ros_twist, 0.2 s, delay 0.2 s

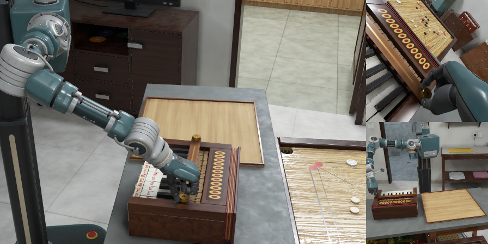R 416 -561 146, 1 -1 -100, 100 9 1, 5, tips 8 31 125, 23 57 125, 6 45 69, -10 42 62, -22 41 56. Base. Camera 258 -1616 960, 12 86 -49, 99 -13 2

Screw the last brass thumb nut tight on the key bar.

twist: {linear: {x: 0.000, y: 0.000, z: 0.000}, angular: {x: 0.00, y: 0.00, z: 0.00}}
gripper: {position: 0.000}
thumb: {thumb_x: 0.005, thumb_y: 0.002, thumb_z: -0.001}
index: {index_x: 0.000, index_y: 0.000, index_z: 0.000}
middle: {middle_x: 0.000, middle_y: 0.000, middle_z: 0.000}
ring: {ring_x: 0.000, ring_y: 0.000, ring_z: 0.000}
little: {little_x: 0.000, little_y: 0.000, little_z: 0.000}
cmd_vel: {linear: {x: 0.000, y: 0.000}, angular: {z: 0.00}}
